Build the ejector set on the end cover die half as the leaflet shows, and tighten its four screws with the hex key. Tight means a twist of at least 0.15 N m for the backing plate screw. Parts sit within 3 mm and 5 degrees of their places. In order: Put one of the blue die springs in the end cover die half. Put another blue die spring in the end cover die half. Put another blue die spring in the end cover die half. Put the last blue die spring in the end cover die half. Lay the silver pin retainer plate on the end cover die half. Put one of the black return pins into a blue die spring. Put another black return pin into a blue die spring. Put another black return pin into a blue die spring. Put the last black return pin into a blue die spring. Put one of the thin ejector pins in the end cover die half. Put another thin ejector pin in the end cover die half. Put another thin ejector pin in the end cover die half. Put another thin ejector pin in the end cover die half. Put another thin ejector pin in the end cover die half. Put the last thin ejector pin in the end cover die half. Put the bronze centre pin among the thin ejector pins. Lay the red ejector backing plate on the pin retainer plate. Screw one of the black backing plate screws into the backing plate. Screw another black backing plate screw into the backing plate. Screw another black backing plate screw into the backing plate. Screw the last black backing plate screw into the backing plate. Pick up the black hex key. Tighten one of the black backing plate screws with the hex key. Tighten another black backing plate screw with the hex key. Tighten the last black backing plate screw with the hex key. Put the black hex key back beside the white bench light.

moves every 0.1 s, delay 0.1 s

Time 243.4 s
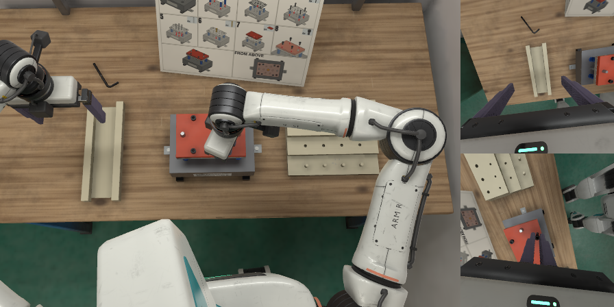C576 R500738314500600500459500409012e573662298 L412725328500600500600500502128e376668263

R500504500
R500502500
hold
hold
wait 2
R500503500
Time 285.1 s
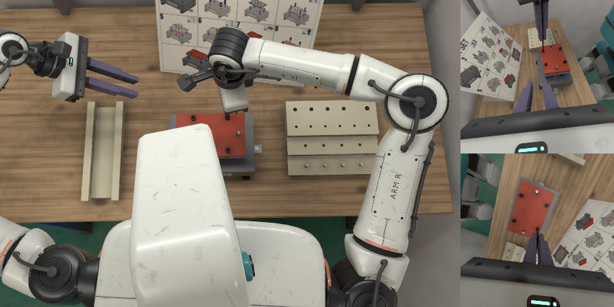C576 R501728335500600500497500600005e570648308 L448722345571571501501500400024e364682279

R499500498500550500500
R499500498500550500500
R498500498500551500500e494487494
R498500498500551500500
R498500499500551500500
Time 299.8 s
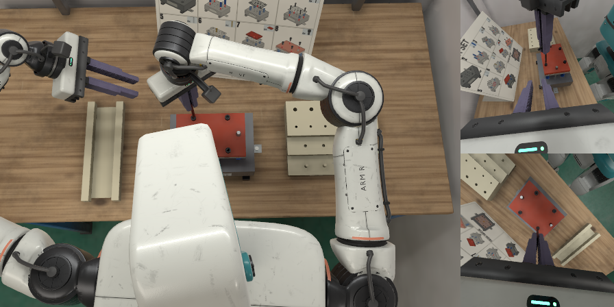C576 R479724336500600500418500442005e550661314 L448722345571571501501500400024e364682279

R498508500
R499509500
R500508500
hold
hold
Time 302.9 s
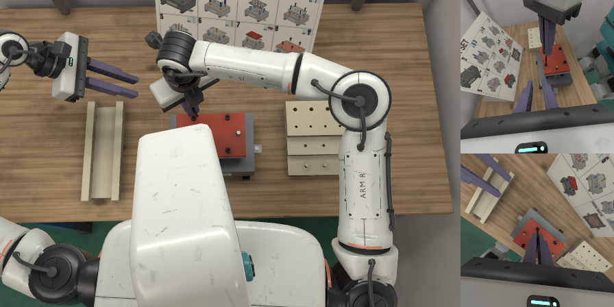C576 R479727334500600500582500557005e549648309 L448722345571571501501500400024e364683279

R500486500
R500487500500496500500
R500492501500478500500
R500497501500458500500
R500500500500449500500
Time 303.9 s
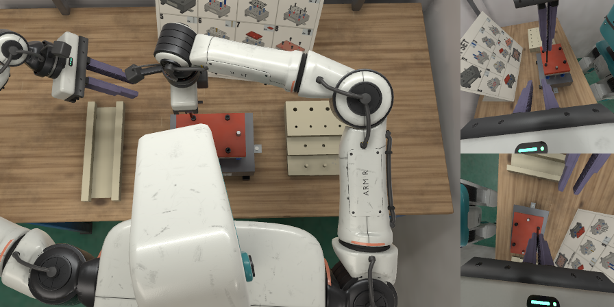C576 R479722334500600500475500597005e551653311 L448722345571571501501500400024e364682279

R500500500500448500500
R500500500500448500500
R500500500500447500500
R501500499500450500500
R505500496500466499500
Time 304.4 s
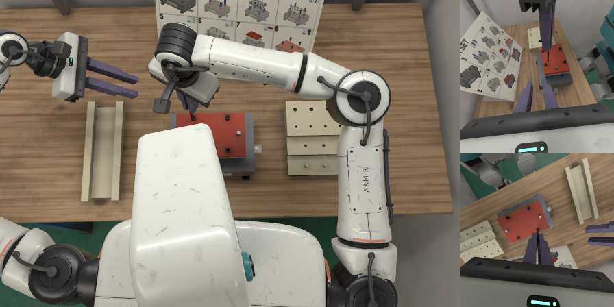C576 R479722334500600500405500533005e552659313 L448722345571571501501500400024e364682279

R510499491500482499500
R517499485500487500500e520496499
R521499481500485500500
R524498479500483500500
R524498479499483500500
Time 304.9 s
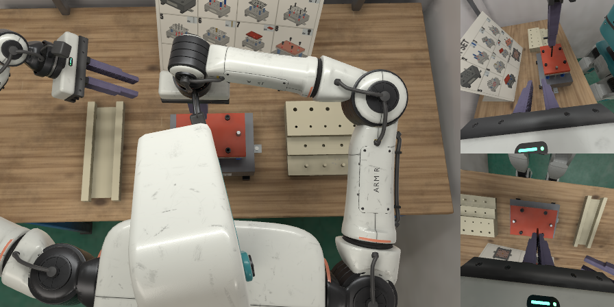C576 R487722327500600501400500495005e563658312 L448722345571571501501500400024e364682279

R524499479499484499500
R523500480499484499500
R518500483499487500500
R513502488499490500500
R508505493
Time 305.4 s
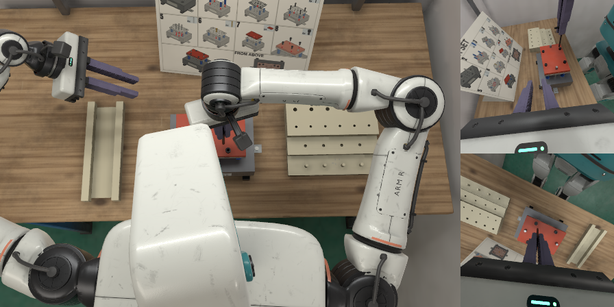C576 R499722316500600500406500466005e574659310 L448722345571571501501500400024e364682279

R503506497500498499500
R501505499
R500503500
hold
R500501500
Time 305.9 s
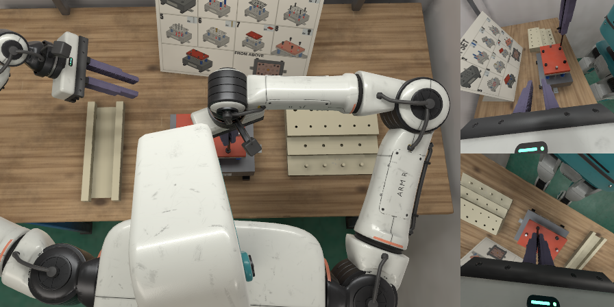C576 R500724315500600500407500464005e575660311 L448722345571571501501500400024e364682279

hold
hold
hold
R499503500
R499507500
R499508500
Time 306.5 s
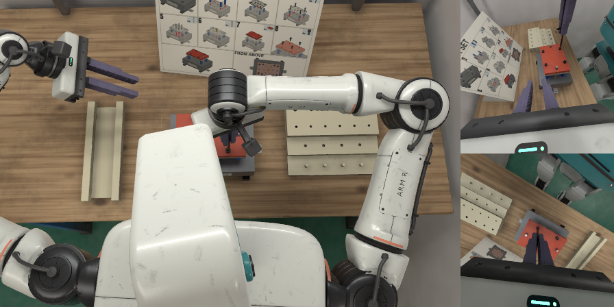C576 R500725315500600500407500464005e575661311 L448722345571571501501500400024e364682279

R500507500
R500504500
hold
hold
R501500500499522500500e501494498
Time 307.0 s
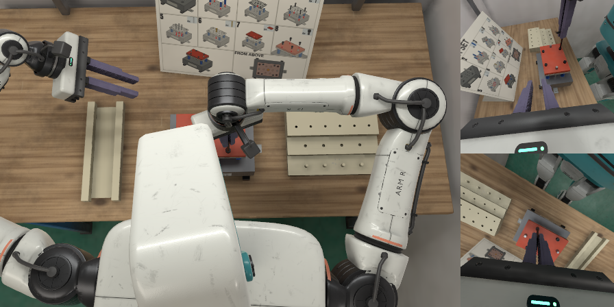C576 R500727315500600500407500464005e575662311 L448722345571571501501500400024e364682279

R502500500500545500500
R502500499500553500500
R502500499500553500500
R502500499499553500500e502489496
R502500498499554500500
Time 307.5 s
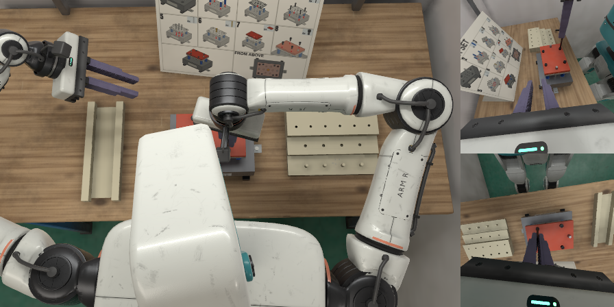C576 R501727315500600500415500553005e576657309 L448722345571571501501500400024e364683279

R501500498500554500500
R501500497500554500500
R500500497500554500500
R500500497500554500500e498485495
R499500498499554500500
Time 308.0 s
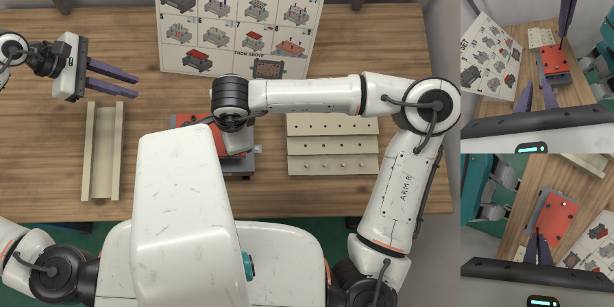C576 R501728314500600500491500600005e575650307 L448722345571571501501500400024e364682279

R499500498499554500500
R498500498500554500500
R498500498500553500500e496484493
R498500498500553501500
R498500499500554500500
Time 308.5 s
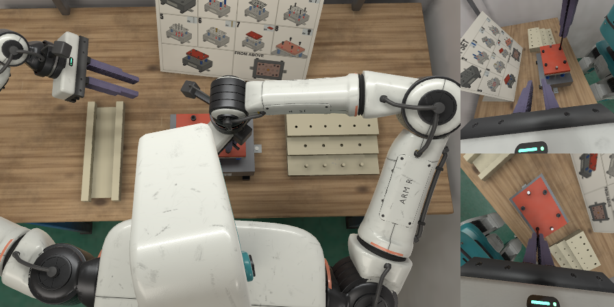C576 R501728313500600500580500560005e573642304 L448722345571571501501500400024e364682279

R497500499500554500500
R498500499500550500500
R498500500500532500500
hold
hold
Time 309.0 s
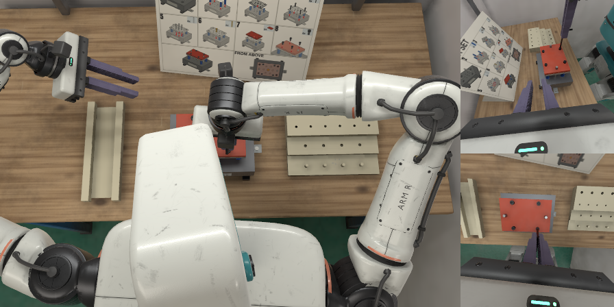C576 R500728313500600500599500487005e570637301 L448722345571571501501500400024e364682279

R499500500500501500500
R499500500500500500500
R500500499500495500500
R500499499500490500500
R500494500500491500500
R500489500e501495496
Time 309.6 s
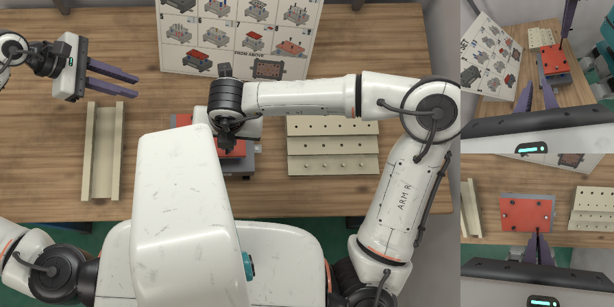C576 R500727313500600500600500495005e571638302 L448722345571571501501500400024e364682279

R500487500
R500488500500497500500
R500492500500480500500
R500497500500461500500
R500500501500453500500
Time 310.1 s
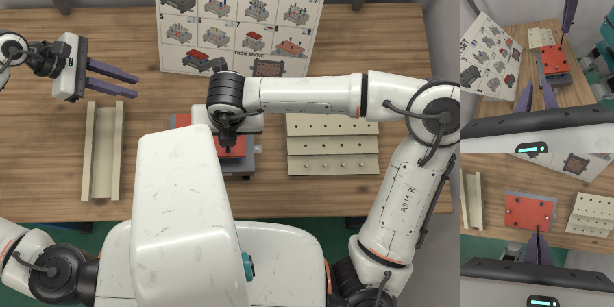C576 R500722313500600500598500518005e572638301 L448722345571571501501500400024e364682279

R500501500500452500500
R500500500500451500500
R500500500500451500500e503511506
R500500500500452500500
R500500500500452500500
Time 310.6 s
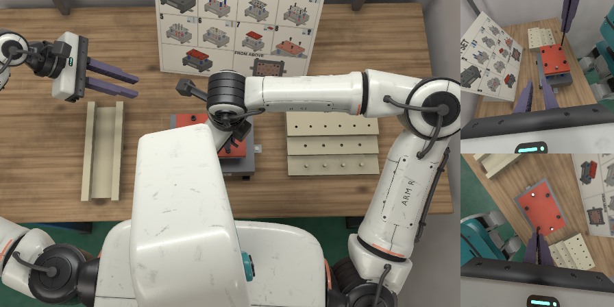C576 R500722313500600500546500589005e574646305 L448722345571571501501500400024e364682279

R500501500500451500500
R500500500500451500500
R500500500500451500500e501510504
R500500500500451500500
R500500500500451500500
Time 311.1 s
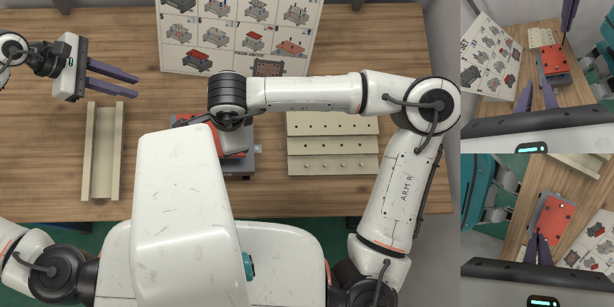C576 R500722313500600500457500590005e575653308 L448722345571571501501500400024e364682279

R499500501500454500500
R495500504501470502500
R490499509502486506500
R484497515503491510500
R479496520504491513500
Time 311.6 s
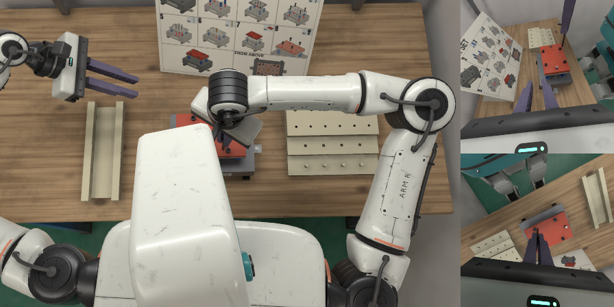C576 R497722316494600501415494552005e576658310 L448722345571571501501500400024e364682279

R477497522504490514500
R476498522504490514500
R476498522504490514500
R476500521504490514500e505515501
R477502521505490514500
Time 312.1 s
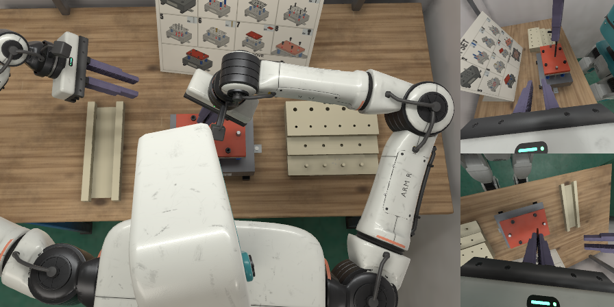C576 R484720328468595505411468534005e579666311 L448722345571571501501500400024e364682279

R477504521505490514500
R477505520504490514500
R477507520504490514500
R476509520504490514500
R477510520504490514500
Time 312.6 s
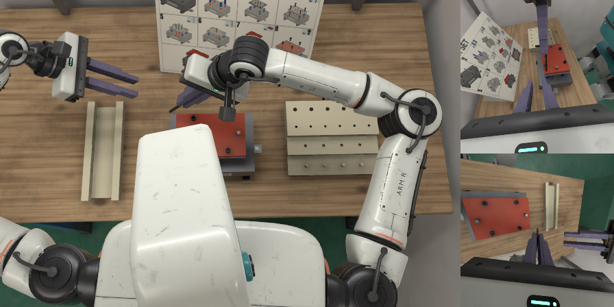C576 R472723339444583503418444513005e579680312 L448722345571571501501500400024e364683279

R482509517504492512500
R486506513503494509500
R491503507502496506500
R494502504501497504500
R497501502501499502500
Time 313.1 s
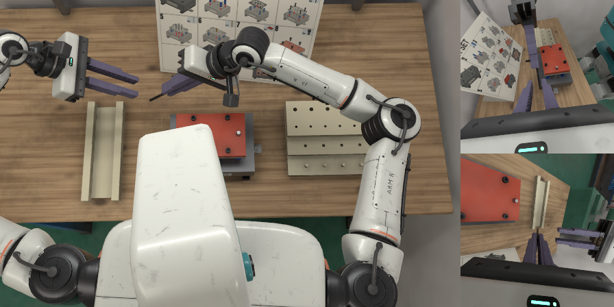C576 R464727346430572499428430500005e576690312 L448722345571571501501500400024e364683279

R499500501
R500500501500500500500
R500500501
hold
hold
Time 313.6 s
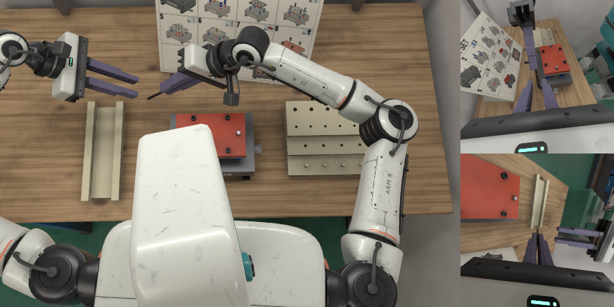C576 R463727347429571499429429499005e576690312 L448722345571571501501500400024e364683279

L506506500
L512512500
L518518500499501500500
L521521501
L520519501
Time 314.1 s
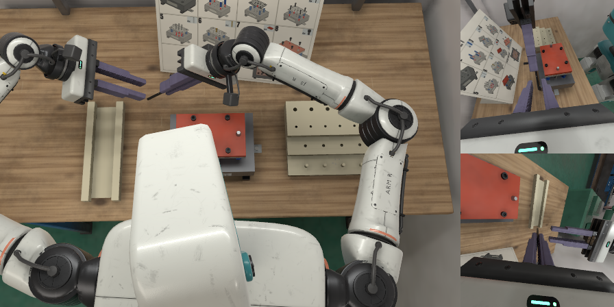C576 R463727347430571499429429499005e576690312 L454728345571571500500499400024e366685283

L514513500
R500500500 L507507499
hold
hold
L500500500500500499476
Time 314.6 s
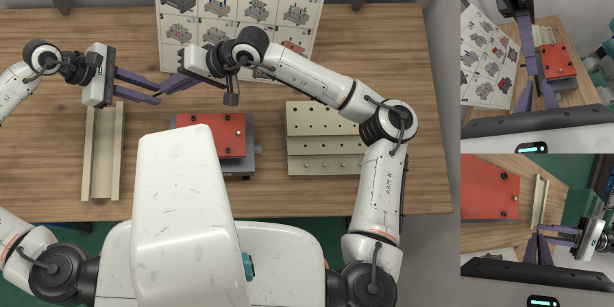C576 R463727347429571499429429499005e576690312 L459733345571571500500499400024e367686284

hold
hold
hold
L500500500
hold
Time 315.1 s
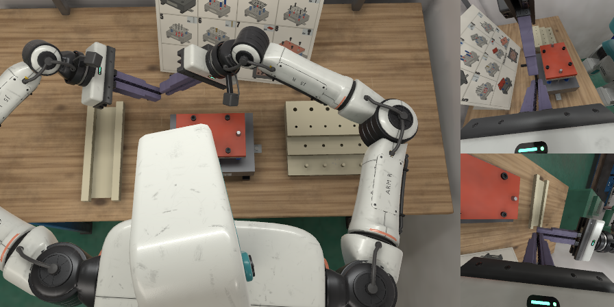C576 R463727347429571499429429499005e576690312 L459733346571570500501499400006e367686284

hold
hold
R500500500500499500519
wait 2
R500500500500500500500
hold
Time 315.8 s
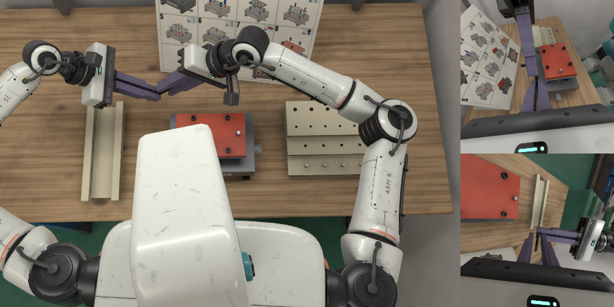C576 R463727347429571499429429499024e576690312 L459733345571570500500499400006e367686284

hold
R504496500500500500536
R512488500
R522479500 L494500500
R530470501 L483500500500501501500
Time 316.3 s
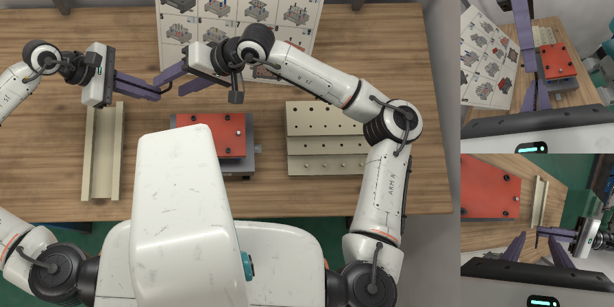C576 R468722347429571499429429499060e580688311 L458733345571570500500499400006e367686284

R530469501 L472502503501503503500
R524475500 L465507508503508506500e500494501
R515485500 L465512513505511508500e505497509
L472513516505513510500e510499517
R501499500 L478515517505514511500
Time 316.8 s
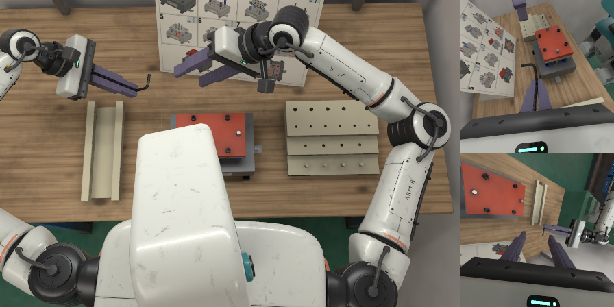C576 R479711347429571499429429499060e587683308 L441737350563578494485504401006e368685286

L480514518506514511500
L480514518507513511500
L479515518507513511500
L479515519506514511500
L480515519506514511500
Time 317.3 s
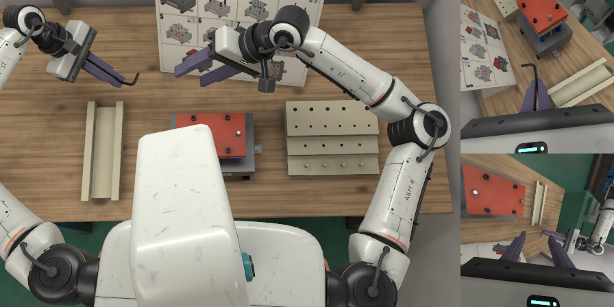C576 R479711347429571499429429499060e587683308 L429746362542590489455510411006e376685297

L480516519506513511500
L479517519506513511500
L479517519506514511500
L479518519506514511500
L479519520507513511500
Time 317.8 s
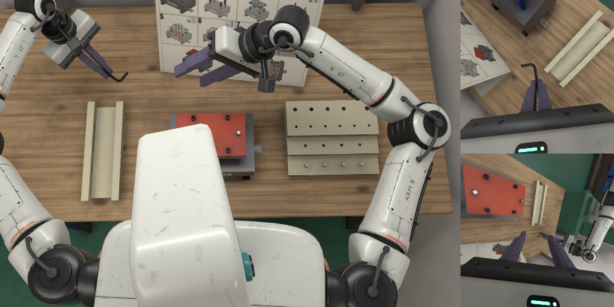C576 R479711347429571499429429499060e587683308 L419754371523597490434508425006e385685305

L479520520507513511500
L479523519506514511500
L479526520506514511500
L483531517505511509500
L489536511504507506500
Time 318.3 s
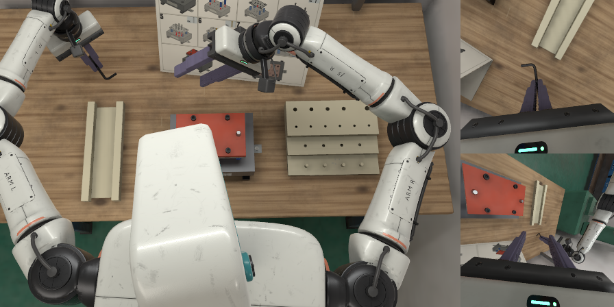C576 R479711347429571499429429499060e587683308 L408768381503600498417501444006e392689310

L494533505
L498523502501501501500
L500513501
L500507500
hold
